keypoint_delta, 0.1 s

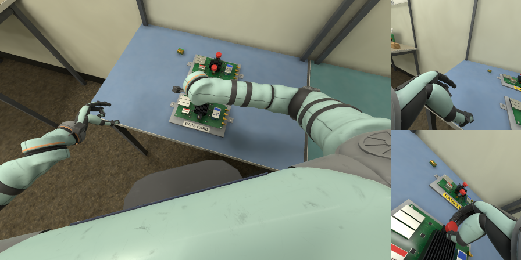R 46 547 374, -1 100 1, 44 0 90, 16, tips 11 26 104, 20 54 105, 5 54 105. L -267 478 259, 65 65 40, 53 0 -85, 42, tips 13 -2 104, 13 -77 105, 5 -36 62. Base. Head -14 63. Camera 609, 1 92 39, 100 -2 0

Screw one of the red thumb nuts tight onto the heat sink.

R498500501509501511496501485t505516495i499490497m500493497 L500500500497501504502501497t500501500i500500500m500500500 B500500500
